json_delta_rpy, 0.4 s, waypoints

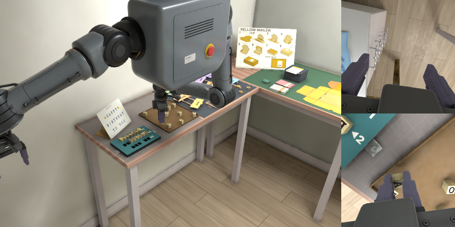R 336 -231 51, 1 0 -100, 86 -52 1, 18. L 338 526 185, 0 0 -100, 0 -100 0, 94. Base. Camera -710 743 977, 60 -60 -53, -71 -71 0

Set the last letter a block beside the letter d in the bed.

{"right": {"position": {"x": 0.0, "y": 56.6, "z": 20.0}, "rotation": {"roll": 0.0, "pitch": 0.4, "yaw": 7.4}, "grip": 0.00}, "left": {"position": {"x": -0.1, "y": -0.4, "z": 0.7}}, "base": {"forward": -0.6, "left": 0.0, "turn_left": 0.0}}
